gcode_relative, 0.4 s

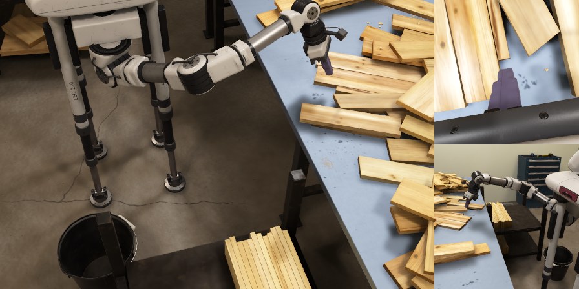R 468 642 865, 22 37 -90, 87 -50 1, 0. Camera 1623 -8 1973, -64 16 -75, 25 97 -1

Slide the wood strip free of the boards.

G91 G1 X2.4 Y9.1 Z-7.5 A0.4 B-0.1 C-0.6 S0.0
